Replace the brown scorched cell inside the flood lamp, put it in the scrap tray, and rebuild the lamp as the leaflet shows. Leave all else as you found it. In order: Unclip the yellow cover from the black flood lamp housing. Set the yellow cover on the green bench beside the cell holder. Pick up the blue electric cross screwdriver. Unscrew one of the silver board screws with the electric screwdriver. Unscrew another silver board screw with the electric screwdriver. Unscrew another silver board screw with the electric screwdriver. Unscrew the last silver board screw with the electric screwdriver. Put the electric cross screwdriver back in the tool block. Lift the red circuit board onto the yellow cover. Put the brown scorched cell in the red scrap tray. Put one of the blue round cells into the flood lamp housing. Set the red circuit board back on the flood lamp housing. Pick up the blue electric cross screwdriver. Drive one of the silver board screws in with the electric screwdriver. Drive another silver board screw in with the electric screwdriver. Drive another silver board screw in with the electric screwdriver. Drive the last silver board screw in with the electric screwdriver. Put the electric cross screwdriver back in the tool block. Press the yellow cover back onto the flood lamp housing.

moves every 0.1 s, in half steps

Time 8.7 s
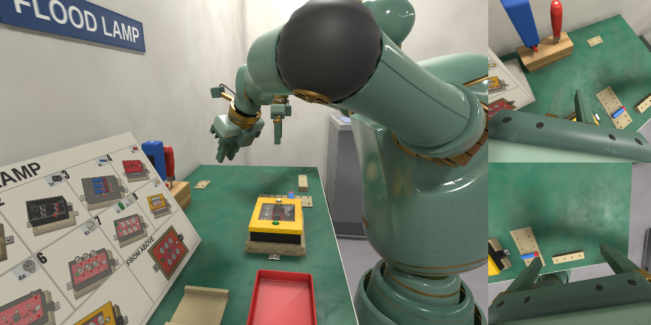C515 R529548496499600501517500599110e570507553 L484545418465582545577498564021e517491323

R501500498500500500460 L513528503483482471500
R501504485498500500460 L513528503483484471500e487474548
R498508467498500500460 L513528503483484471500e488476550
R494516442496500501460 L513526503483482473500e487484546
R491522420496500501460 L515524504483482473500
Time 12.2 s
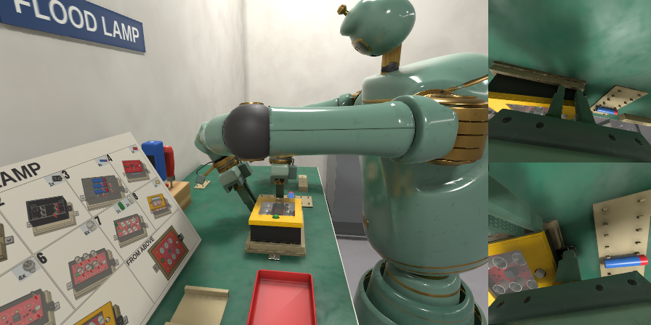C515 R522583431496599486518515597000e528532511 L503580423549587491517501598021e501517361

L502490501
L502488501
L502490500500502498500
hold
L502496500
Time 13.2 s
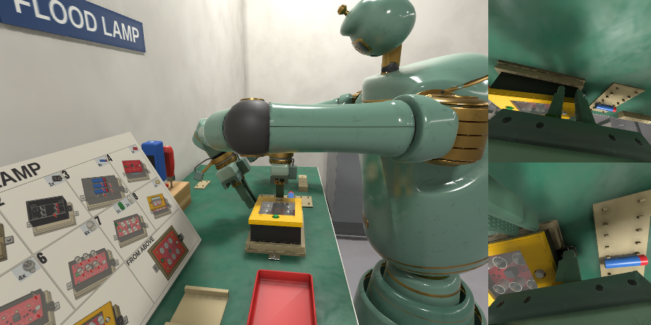C515 R522583431496599486518515597000e528532511 L502578423549587490518501598021e501515362

R500484500 L492458500502500501500
R500452500e495476497 L505454488505498505500
R501424496499500502500 L512460472509498510500
R501428487492500502500 L517474453516498517500
R497448480486500501500 L524488437522496521530
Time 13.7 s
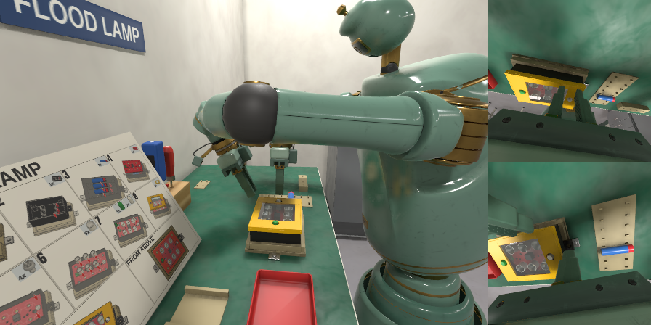C515 R522570430495599484518517597000e527525510 L502568418542591498517495598021e502509350

R493466471480500501500 L526496428525494525500
R494478466476500502540 L528498427525494525500
R495486472480500503540 L528496427525494525500
R498492482486500501540 L528494429525496525500
R500498492494500501523 L525494434522496523500
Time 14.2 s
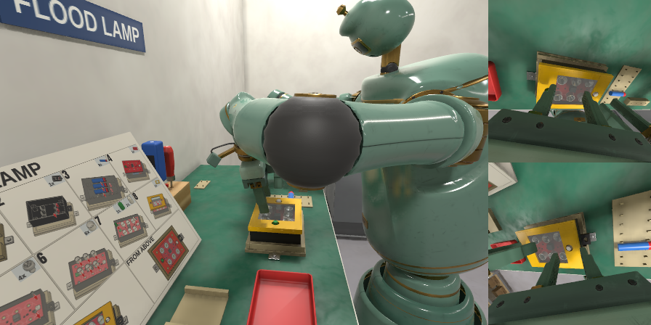C515 R520564423494594467517533593040e528529512 L509567399519596522516475596051e517513316

R501500498498500500500 L523496441519496520500
L516498457514498515500
L510498475509498510500
L505500488
hold
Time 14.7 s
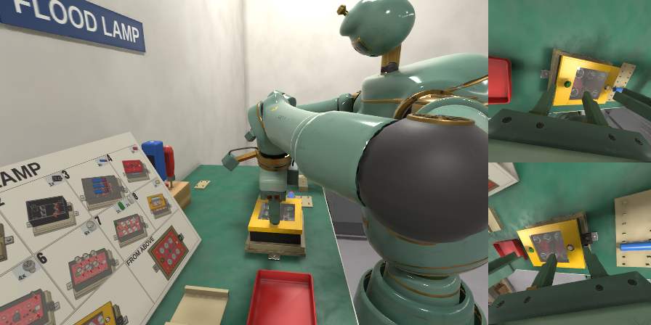C515 R520564423494594466517534592050e528530512 L513566388506594533517466593051e531516301

hold
hold
hold
R501512498 L499512502
R501524494 L499526504502500500500
R501532494500500502500 L499534504
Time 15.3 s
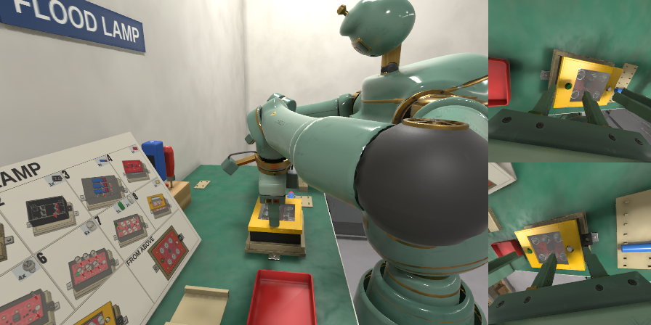C515 R520567423494594466517534592050e528531511 L513569389506594534517466592051e531517301

R501534494 L501534504
R500522490 L502522510
R499508486e496512484 L504506516
R500500490 L503500512
hold
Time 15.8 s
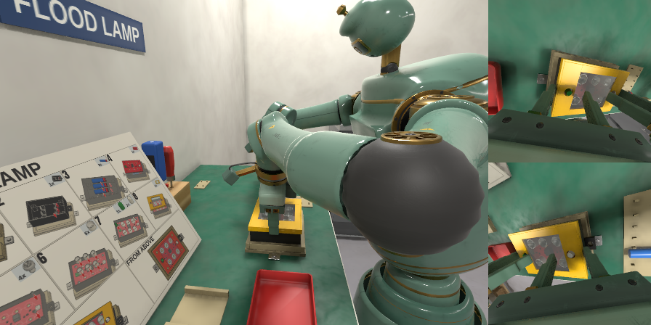C515 R520572420494594467517534593052e528534509 L513574391506594533517466593052e529519303

hold
R501482494 L503482503
R501464496 L503464505
R497452503 L499452513
R490450517 L494452526502502500500
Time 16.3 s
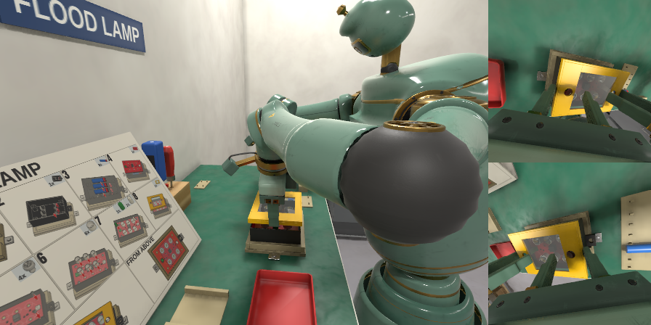C515 R519566421493594468517533593052e527530509 L513568391506594533517467593052e528517303

R476466543 L479466550
R463484569 L467484576
R455496587 L457494595
R451498596e545504573 L453496604
R450498599 L454496606
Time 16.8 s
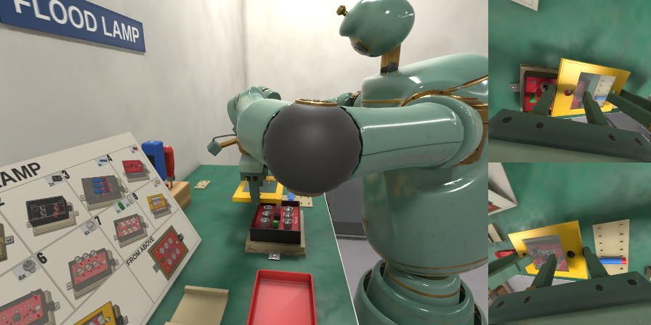C515 R511562437494594467517534593051e535527525 L504564408507594532518467593052e513514321

R450500599 L454496606
R449500601 L452498606
R450504599 L451502605
R458522589 L457520593
R464544573 L466540578
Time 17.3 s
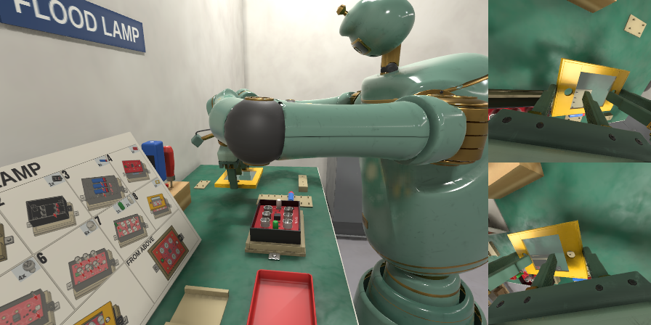C515 R496564466494594467517534593051e546526538 L490566437507594532518467593051e502515348

R476564547 L478560553
R488576526 L487574532
R496572509 L496570515
R500558502 L501556506
R503538497 L503536503
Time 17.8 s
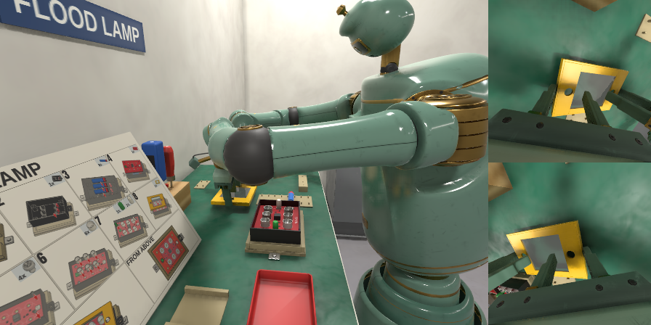C515 R492582473494594466517534592051e549534540 L486583445506594533518467593051e501526356

R503522497 L502522501
R501510498 L502510501
hold
hold
R503506503 L499498496
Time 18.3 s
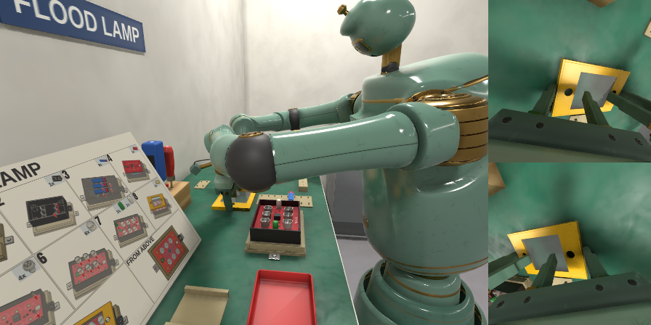C515 R493584473493594467517534593050e550534540 L486586444506594533518467593051e502528356

R504502509 L498494490
R503482512 L499476488
R502456510 L498452492
R504426501498500500500 L491426488499498502500
R510412491494500499500 L480412478495498503500
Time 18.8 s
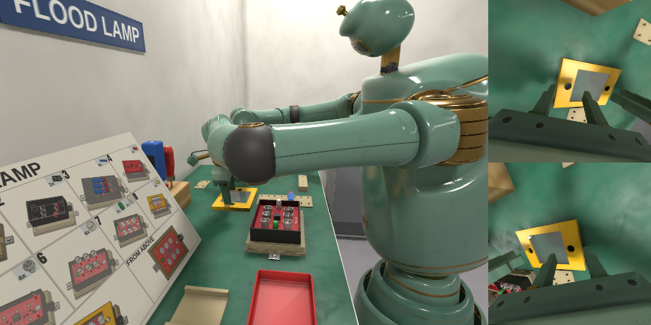C515 R493575475493594466517535592050e551530542 L485577442505594533517466593051e501522353

R520420472484500502500 L460414464487500507500
R532440453474500504460 L442424455482500513514
R540454437466500506460 L430430449481498515500
R545460429463500507461e523542509 L427430446479498515500
R548462427461500508500 L426430448479498515500
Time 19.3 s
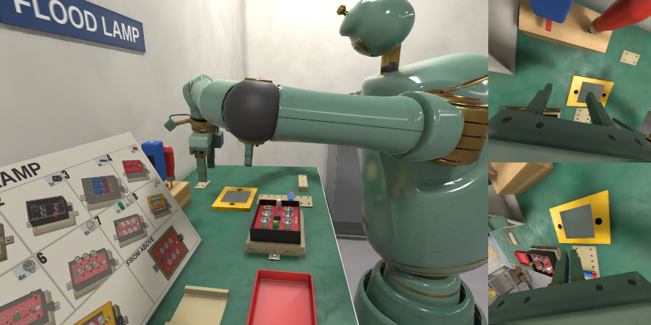C515 R502559462490583445515556581000e554532544 L469556430495598519519482597065e502506353

R548462427461500508500 L425432453479498515500
R546462427461500508500 L426438467483498514500
R546462427461500508500 L430448482486498512500
R548462427461500508500 L445464495492498508500
R548460428461500508500 L465478500495498505500
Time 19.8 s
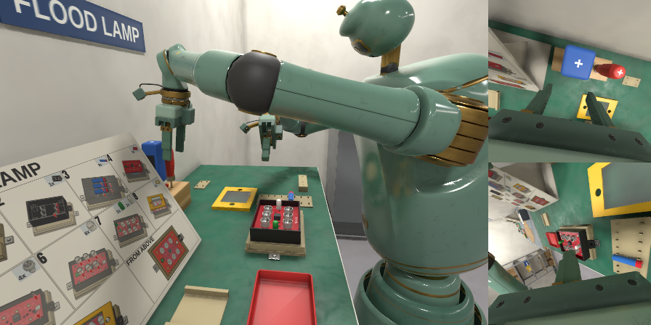C515 R515549443485558420510581557000e559544544 L451541422485599505519498598065e504498362

R545462433463500507500 L484490500
R540466443466500506500 L496496499499500502500
R529476458476500504500 L500500500
R520484472484500502500
hold
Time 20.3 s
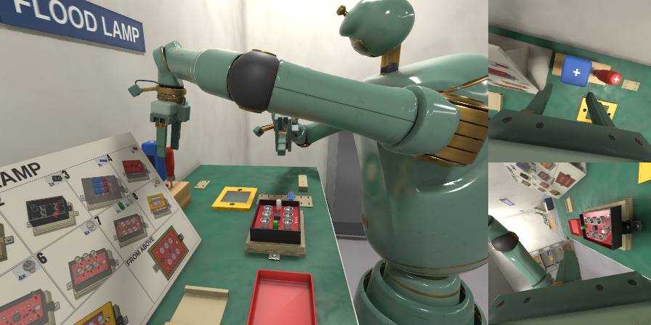C515 R524542430483535408506594535000e560553540 L449540422483599504518499598065e504497365

R503498495
hold
hold
L492512500
L479526499498500500500
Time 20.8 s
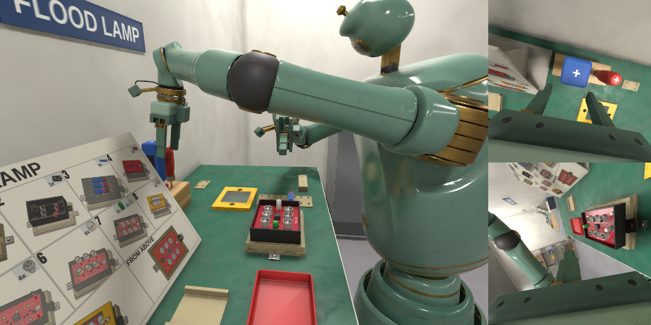C515 R524541429483534408506594534000e560554540 L448541422483598504518499598065e503498365

L460540504
L447546509
R502498501 L455536509
L470522505
L486508501
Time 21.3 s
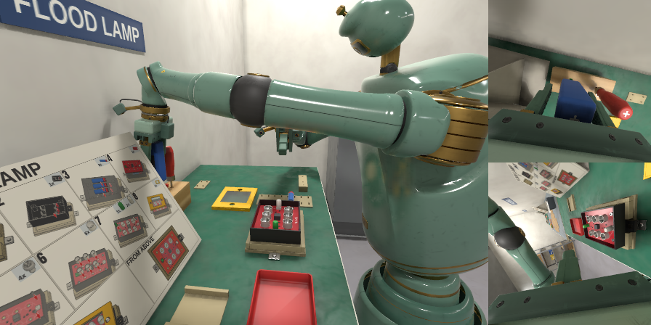C515 R524541430483534408506594534000e560554540 L437551423484599503518500598065e503505378

hold
hold
hold
hold
L502498500500500502460
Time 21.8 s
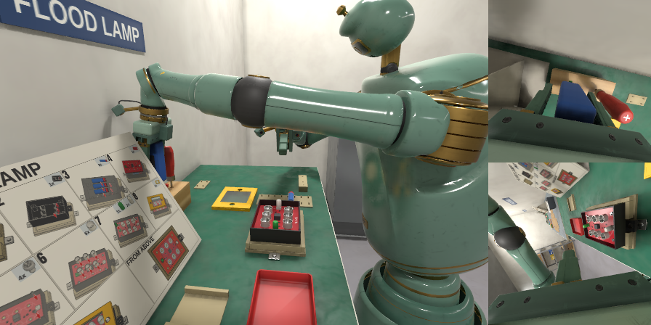C515 R524541429483534408506594534000e560554540 L437551423483599503518500598065e503506378

L502498500500500500460
L502498500500500500460
L502498500500500500490
L502498500500500500490
L502498500500500500490
hold
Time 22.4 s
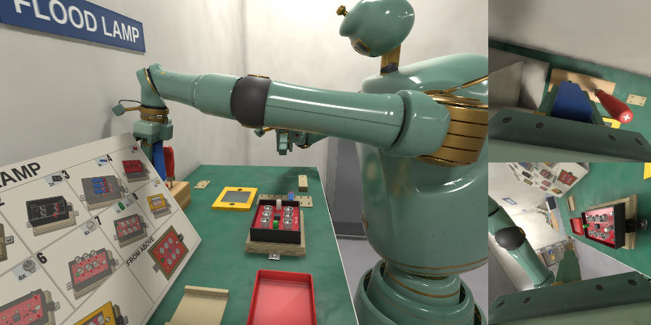C515 R524541429483534408506594534000e560554540 L437551423483598503518500598042e503506378

hold
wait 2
L502482500
L504462499500500502500
L510436498499500506500
L514418497502500508500
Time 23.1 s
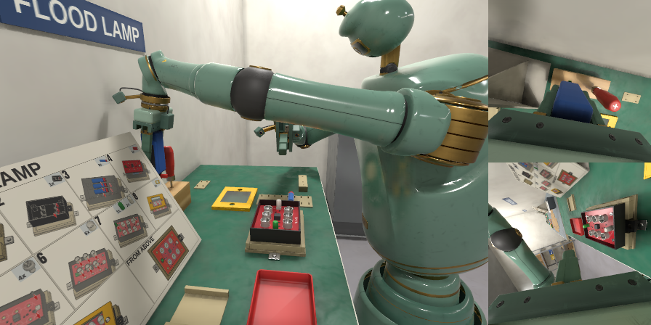C515 R524541430483534408506594534000e560554540 L437544423481598503518500598042e504502377

L520418497501500506500
L528428495499500506500
L548454494
L570478491500500498500e503474436
L592494488e507472426
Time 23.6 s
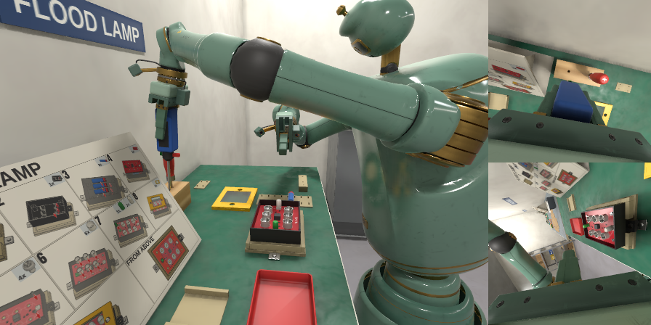C515 R524541429483534408506594534000e561554540 L450529422477597504518501598042e505493365

L606498488501500494500
L615502489
L614502487498500492500
L614502487
L613500489499500494500
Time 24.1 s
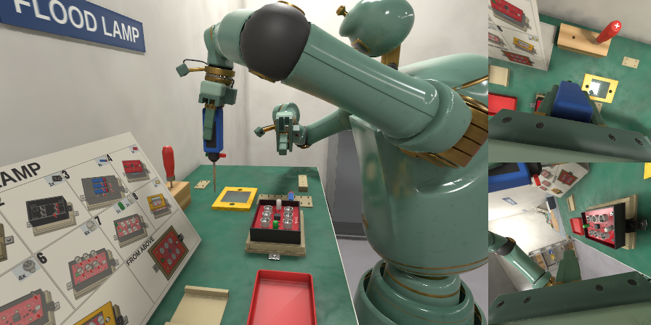C515 R524541429483534408506594534000e560554540 L479530419480598504518500598042e509486348

L613502491499500494500
L611504498498500492500
L602508506
L590510513
L565508513e501492512
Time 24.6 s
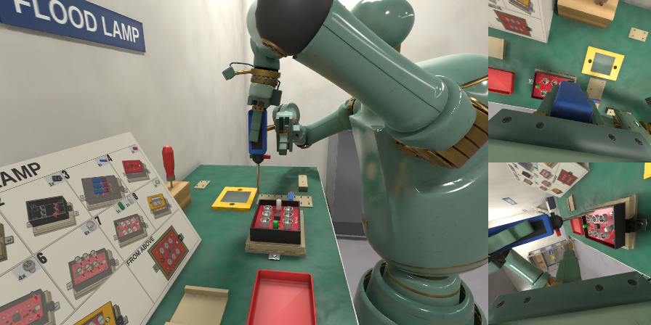C515 R524541429483534408506594534000e560554540 L505532420482598503518500598042e514478345

L540504511e499496513
L520504505
hold
hold
hold
R501502487
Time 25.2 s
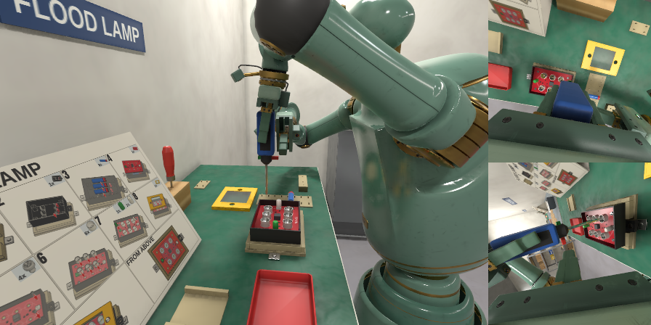C515 R524541429483534408506594534000e561553540 L509533421483598503518500598042e514478347

R500506473
R498510457500498500500
R497512445 L502496500
R496512450500498500500
R497508464
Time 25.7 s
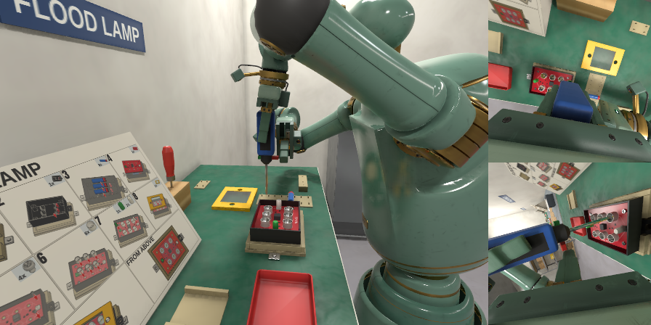C515 R524544419484534407506594534000e553557531 L509533421483598503518500598042e514478347

R494504483
R488502495
R488500501
R488498503
R492498502
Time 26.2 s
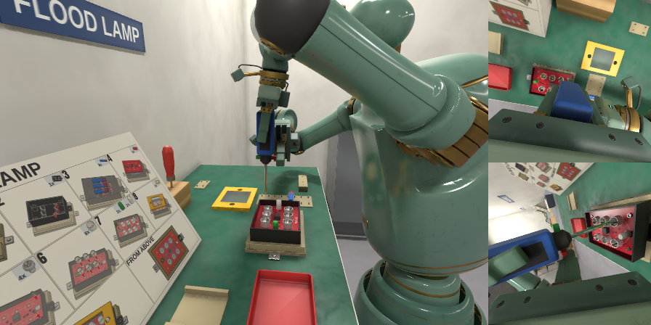C515 R521545416485534407506594534000e551557529 L508533421482598503518500598042e514478347

hold
hold
R508498500
R513496503
R515490521
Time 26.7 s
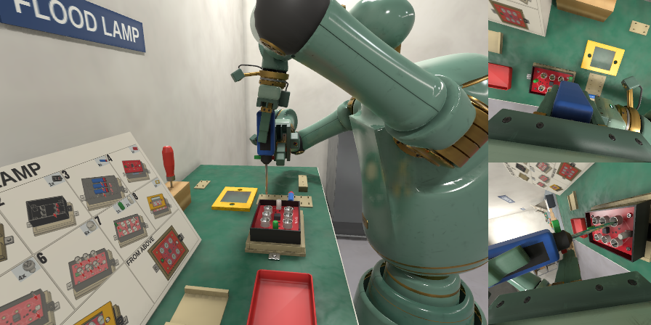C515 R521545417484534407506594534000e551557529 L509533421483598503518500598042e514478347

R514486540
R508494551506500501500
R500506551514498499500 L500500500
R484528545524498496500 L498512500
R473548540532500494500 L496526501500502498500
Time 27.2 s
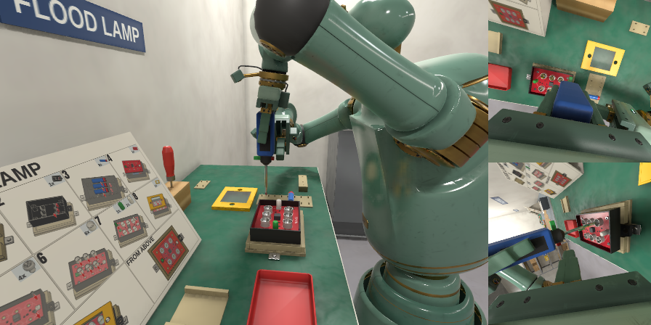C515 R521546429485543411507590543000e556551538 L508534422483598503518500598042e513479347

R470558536535500493500 L496532501
R469558534537500493500 L497528503500500498500
R471554532535500493500 L500514502
R476546528530500495500
R483532523522500497500
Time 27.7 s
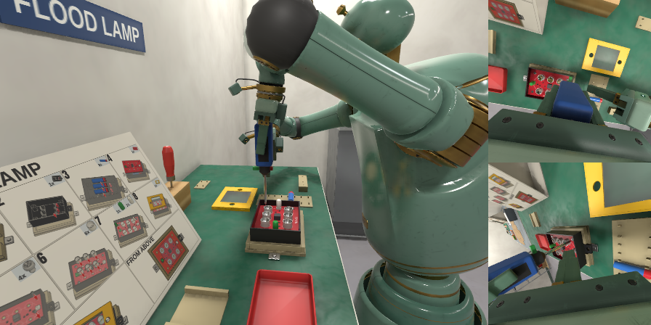C515 R513560437488568427511574567000e552543538 L507540422484599503519500598042e511482348

R491520515514500499500
R496510507508502498500
hold
hold
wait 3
R503498497
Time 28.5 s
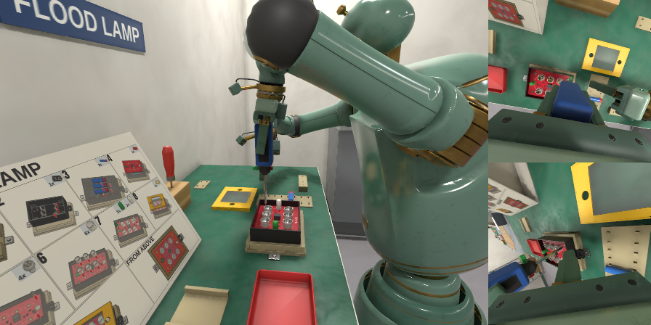C515 R511564440488574434513567573000e550541538 L507540422484599503519500598042e511482348

hold
R502498500
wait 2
L502502500
L501512498500500502500
L501518498
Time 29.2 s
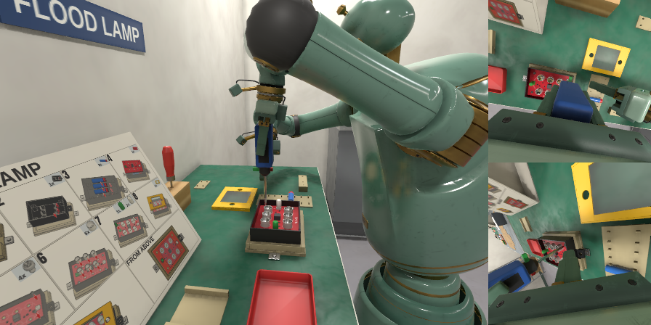C515 R511564440488574434513567573000e550541538 L508541422484599503519500598042e511483348

L502520500
L502520500
L500520500
hold
L500518500
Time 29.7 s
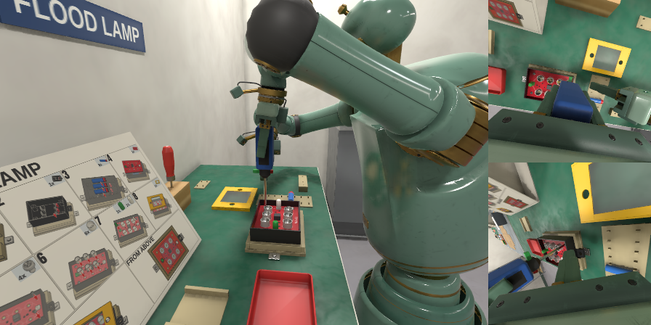C515 R512564440488574434513567573000e550541538 L508542422483599503519500598042e511483348

L500516500
hold
hold
hold
hold
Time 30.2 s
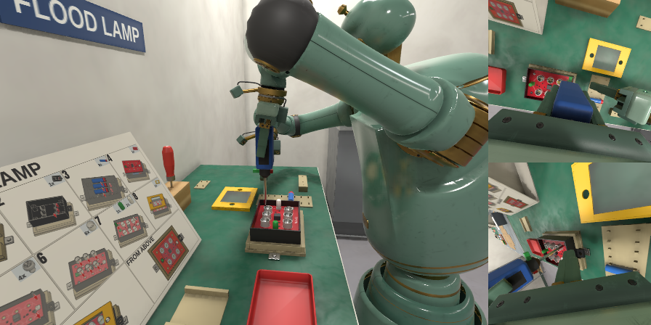C515 R512564440488574434513567573000e550541538 L508542422483599503519500598042e511483348

L500516498
hold
hold
L500516500
hold
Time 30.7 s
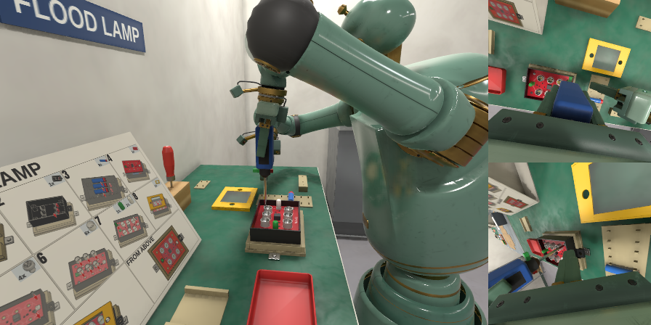C515 R512564440488574434513567573000e550541538 L508542422483599503519500598042e511483348

hold
hold
hold
hold
hold
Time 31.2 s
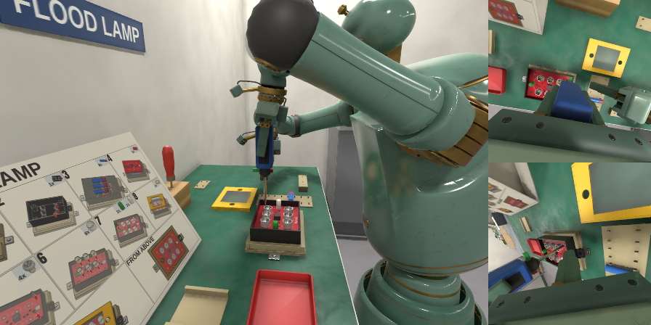C515 R512563440488574434513567573000e550541538 L508541422483598503519500598042e511483348

hold
L500516500
hold
hold
hold
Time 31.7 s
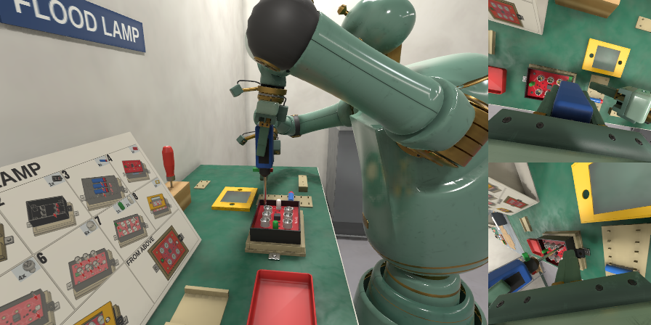C515 R512564440488574434513567573000e550541538 L508541422483599503519500598042e511483348

hold
hold
hold
hold
hold
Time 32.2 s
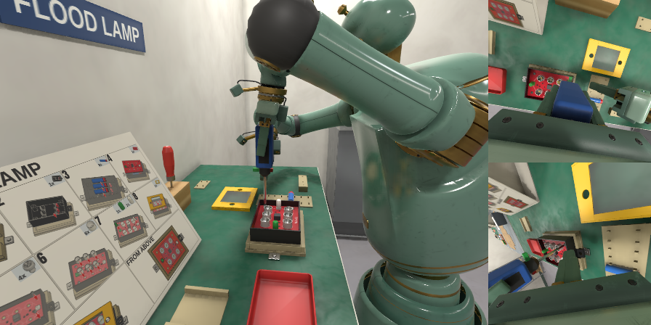C515 R512563440488574434513567573000e550541538 L508541422483598503519500598042e511483348

hold
L500506498
L501492498
L506472499
L514454499
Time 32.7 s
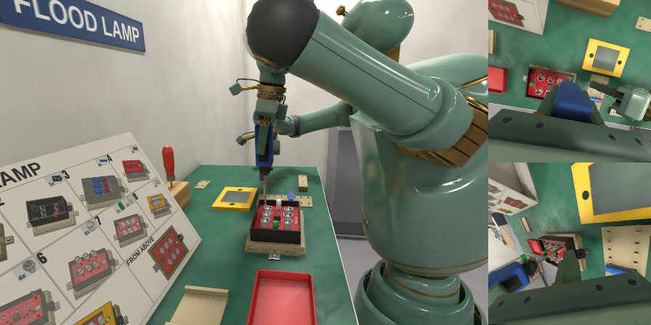C515 R511564440488574434513567573000e550541538 L508539422484599503519500598042e512481347

L532462494
L549480490
L563494487
L567502486498500500500
L553514491
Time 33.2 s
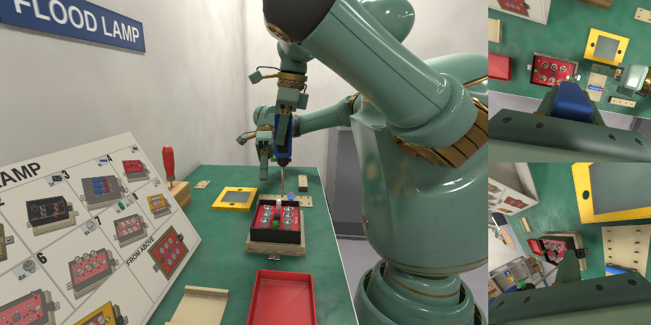C515 R511564440488574434513567573000e550541538 L519534420483598503519500598042e517474346

L534526494
L516530496e487516505
L506522499
L502510500
L502502500
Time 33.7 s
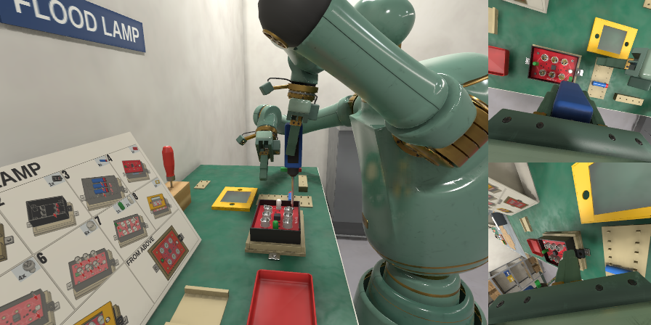C515 R511564440488574434513567573000e550541538 L525540419483599503519500598042e515476348

hold
hold
L502502500
L500508502
L500514502
L500518502
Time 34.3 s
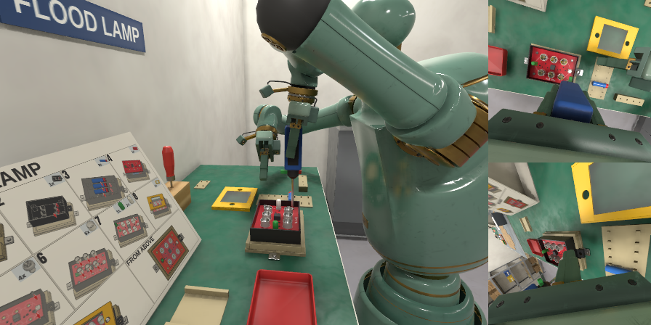C515 R511563440488574434513567573000e550541538 L525542419484599503519500598042e514476348

L502520500
hold
L500518498
hold
L500516498
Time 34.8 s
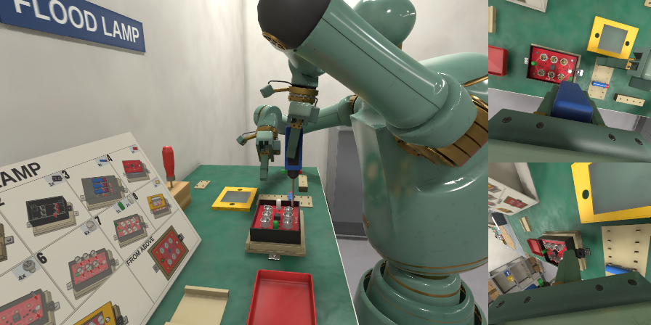C515 R512564440488574434513567573000e550541538 L525542419483598503519500598042e515476348

hold
L500514498
hold
hold
hold
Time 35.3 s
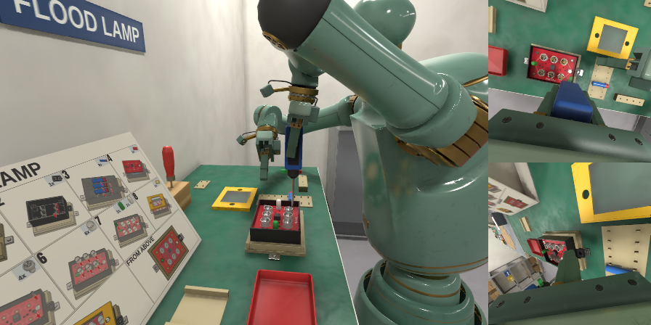C515 R512564440488574434513567573000e550541538 L525542419483598503519500598042e515476348

hold
hold
hold
hold
hold
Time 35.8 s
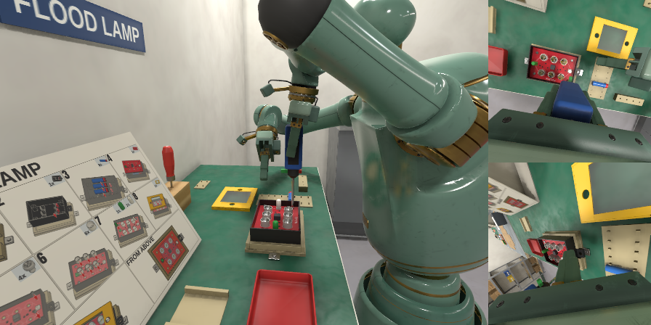C515 R512563440488574434513567573000e550541538 L525541419483598503519500598042e515476348

L500516500
hold
L500516498
L500516498
hold
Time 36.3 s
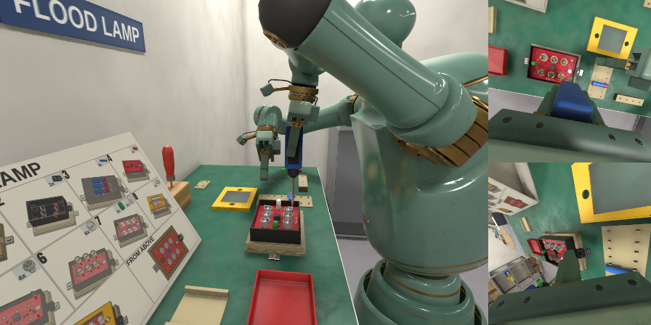C515 R512563440488574434513567573000e550541538 L525541419483598503519500598042e515476348

L500514500
hold
L500516498
hold
hold
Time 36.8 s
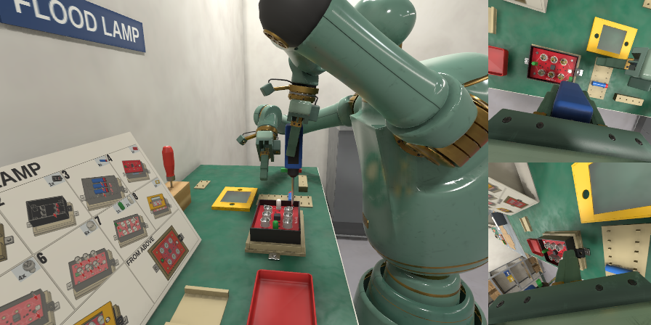C515 R512563440488574434513567573000e550541538 L525541419483598503519500598042e515476348

hold
hold
L500516498
hold
hold
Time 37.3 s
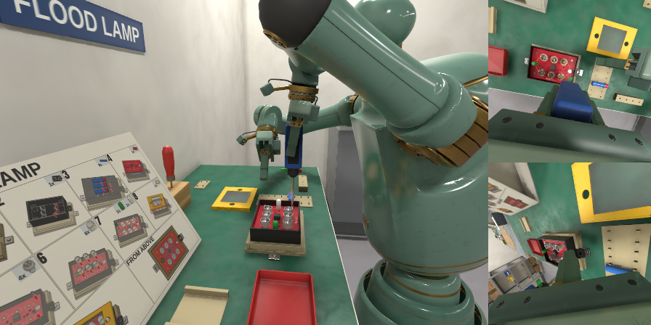C515 R512563440488574434513567573000e550541538 L525541419483598503519500598042e515476348

L500500498
L499486496
L499472488
L497464472500500500500
L491476445
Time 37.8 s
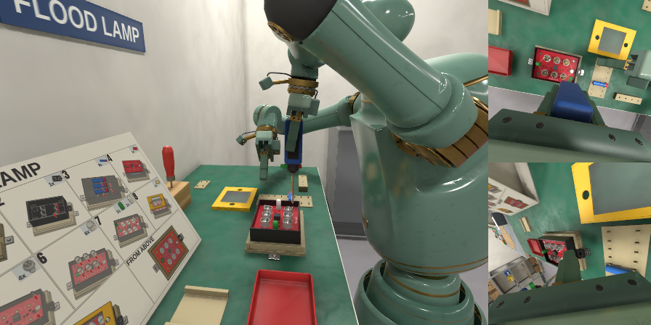C515 R511563440488574434513567573000e550541538 L525536416484599503519500598042e517474344

L481492422
L480500408500500498500
L482500408
L485504423
L489512445498500499500
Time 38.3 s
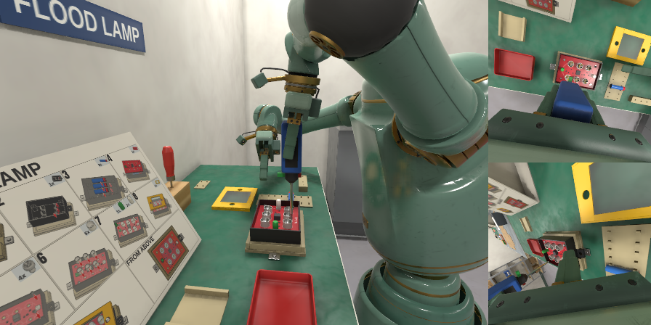C515 R511563440488574434513567573000e550541538 L520536395484599504519499598042e525482319

L492518469
L497520486
L501512496
hold
hold
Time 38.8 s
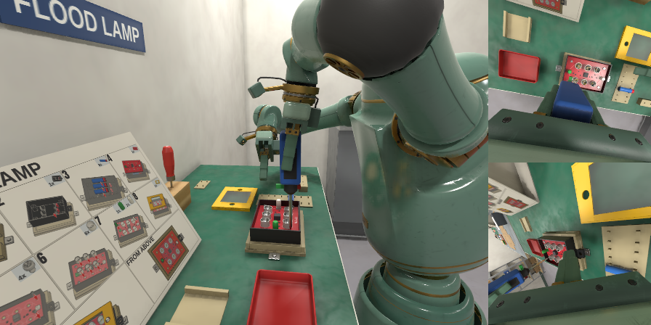C515 R511564440488574434513567573000e550541538 L519540389485599503519500598042e526486315

hold
L502504501
L502512501500498498500
L504516499
L502518500
